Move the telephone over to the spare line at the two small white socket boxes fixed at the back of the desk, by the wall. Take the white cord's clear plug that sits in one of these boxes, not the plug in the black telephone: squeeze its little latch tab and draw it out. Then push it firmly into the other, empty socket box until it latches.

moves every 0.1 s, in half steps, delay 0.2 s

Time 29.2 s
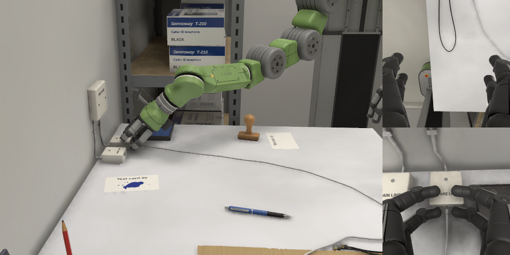C520 R455616538429570506508500600015t518484631i518515631m482515631r482484630e559569584 L623579484500600500400500508126t518574647i518426647m482426647r482574647e662540547

hold
R504496502
R508496503
R512496501500500502500
R516496501
R514496501500500502500
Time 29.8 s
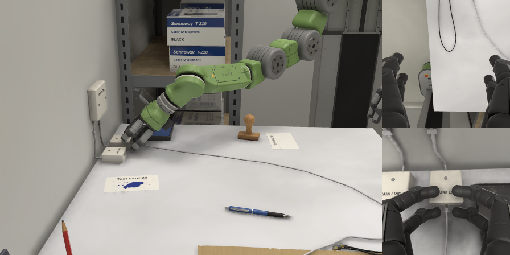C520 R455616538429570506508500600016t518484630i518516631m482516630r482484630e559569584 L623579484500600500400500508126t518574647i518426647m482426647r482574647e662540547

R510498503
hold
hold
Rt500503500i500497500m500498500r500503500
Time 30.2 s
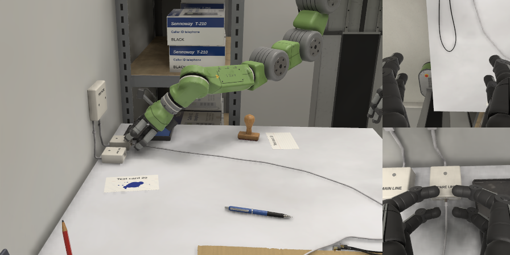C520 R458616538428570506508500600016t518484630i518516631m482516630r482484630e561571585 L623579484500600500400500508126t518574647i518426647m482426647r482574647e662540547

Rt500506500i500495500m500495500r500505500
Ri500495500
R502496500t500504500i500495500m500495500r500505500
Rt500503500i500495500m500495500r500505500
Rt500503500i500495500m500495500r500505500
Rt500503500i500495500m500495500r500505500
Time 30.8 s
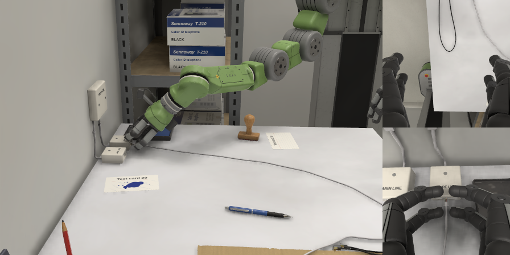C520 R457615538428570506508500600005t518490630i518511631m482511630r482488630e561571585 L623579484500600500400500508126t518574647i518426647m482426647r482574647e662540547

Rt500504500i500495500m500495500r500505500
Rt500504500i500495500m500495500r500505500
Rt500504500i500494499m500494499r500506499
Rt500505500m500498499r500502499
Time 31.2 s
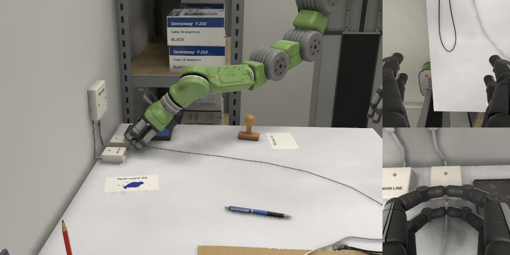C520 R457615538428570506508500600000t518493631i518506631m482507631r482492631e561571585 L623579484500600500400500508126t518574647i518426647m482426647r482574647e662540547

Rt500506499r500502498
Rt500502498i500496497m500496498r500504497
R496498502t500507494i500488492m500488493r500512493
R492498501t500513489i500478483m500479485r500522485
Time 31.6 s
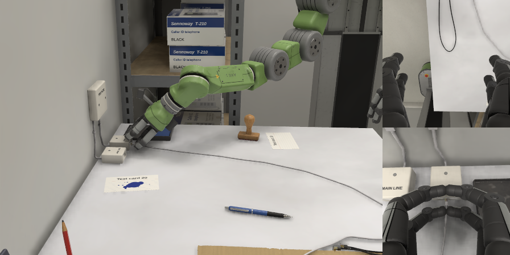C520 R458615538428570506508500600000t518494633i518506633m482507632r482493633e561571585 L623579484500600500400500508126t518574647i518426647m482426647r482574647e662540547

R490496503t500519484i500471474m500472476r500529475
R492498503t500520483i500470473m500471474r500530473
R494496504
R492496503t500519484r500530474
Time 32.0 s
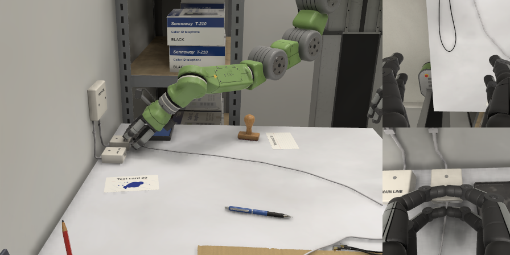C520 R456616538428570506508500600000t518495631i518505632m482506631r482493632e560570584 L623579484500600500400500508126t518574647i518426647m482426647r482574647e662540547

R492496503500500502500
R494496502
R500496502m500471476
R506496502 L502498504
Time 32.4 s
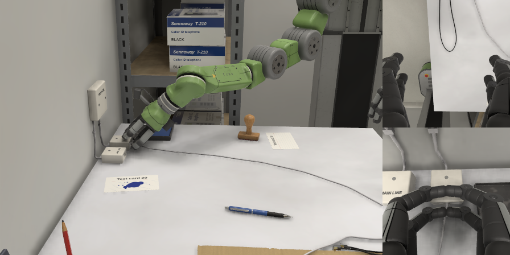C520 R456616538429570506508500600000t518495631i518505631m482506631r482494631e559569584 L623579484500600500400500508126t518574647i518426647m482426647r482574647e662540547

R510496501
R512496501
R510498503m500470475
L504498502
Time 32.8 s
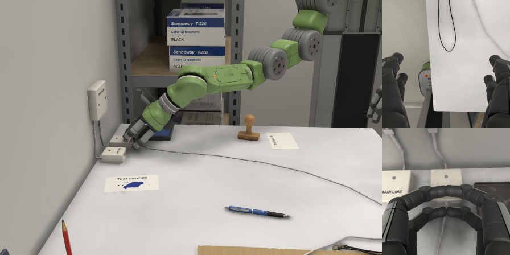C520 R456616538428569506508500600000t518495631i518505631m482506631r482494632e560570584 L623579484500600500400500508126t518574647i518426647m482426647r482574647e662540547

hold
hold
hold
R506498500 L504498504
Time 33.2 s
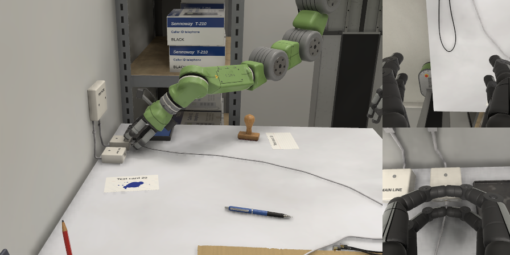C520 R457615538428569506508500600000t518495631i518505631m482506632r482493632e561571585 L623579484500600500400500508126t518574647i518426647m482426647r482574647e662540547

hold
hold
hold
hold
Rm500471474
hold
hold
hold
hold
hold
hold
L504498504
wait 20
R504498500t500517486i500473476m500473476r500529475
Rt500505493i500487487m500486487r500515486
R502498502t500488499i500509497m500508497r500493496
R504496502t500479502i500521500m500519499r500481499
R514478501t500480504m500522500r500479500
